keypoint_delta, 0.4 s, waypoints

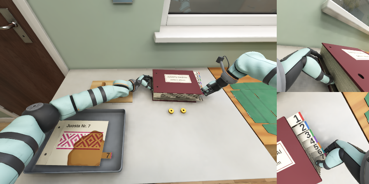R 318 414 345, -85 51 -15, 49 86 14, 6, tips 12 26 104, 13 52 105, 5 37 63. L 84 433 426, 88 47 1, -1 5 -100, 48, tips 13 2 105, 13 -81 105, 5 -37 62. Base. Head -2 31. Camera 454, 1 77 64, 100 -1 0

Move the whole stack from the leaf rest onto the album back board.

R495499499508516505506507502t500499500i500498499m501500500 L495500499500500506500500497t500500500i501499500m500500500 B500500500
